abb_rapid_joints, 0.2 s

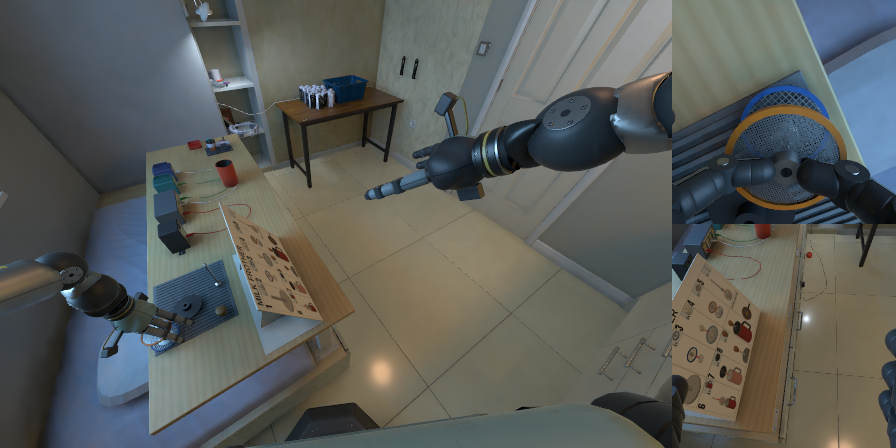R joints 116 72 -75 142 -68 3 -135, 480 -168 499, 64 44 -63, 57 -82 0, 126, tips 0 -75 145, 23 74 147, 0 74 147, -23 74 147. L joints 89 76 -117 100 -62 -5 17, 421 481 63, 1 0 -100, 11 99 0, 12, tips 0 17 128, 23 -78 145, 0 -13 130, -23 -89 140. Torso joints 790. Base. Camera 135 -8 739, 70 -7 -71, -10 -99 0
T_ROB_R: MoveAbsJ [116.2,71.6,-74.9,141.9,-68.2,2.9,-134.6], vmax, fine, tool0;
T_ROB_R: g_MoveTo 126.1;
T_ROB_R: Set_thumb [0.0,-75.3,145.1];
T_ROB_R: Set_index [23.0,73.6,146.7];
T_ROB_R: Set_middle [0.0,73.6,146.7];
T_ROB_R: Set_ring [-23.0,73.6,146.7];
T_ROB_L: MoveAbsJ [88.9,75.5,-117.3,99.7,-61.6,-5.1,16.7], vmax, fine, tool0;
T_ROB_L: g_MoveTo 11.8;
T_ROB_L: Set_thumb [0.0,16.9,128.5];
T_ROB_L: Set_index [23.0,-77.6,145.0];
T_ROB_L: Set_middle [0.0,-12.7,129.9];
T_ROB_L: Set_ring [-23.0,-88.7,140.3];
Set_torso [790.2];
Set_base [0.0,0.0,0.0];

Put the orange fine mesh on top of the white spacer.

T_ROB_L: MoveAbsJ [88.3,75.2,-117.4,99.3,-60.9,-5.1,16.7], vmax, fine, tool0;
T_ROB_L: g_MoveTo 0.0;
T_ROB_L: Set_thumb [0.0,12.6,126.3];
T_ROB_L: Set_index [23.0,-77.2,145.2];
T_ROB_L: Set_middle [0.0,-5.4,126.4];
T_ROB_L: Set_ring [-23.0,-88.9,140.3];
Set_base [0.0,-0.2,0.0];
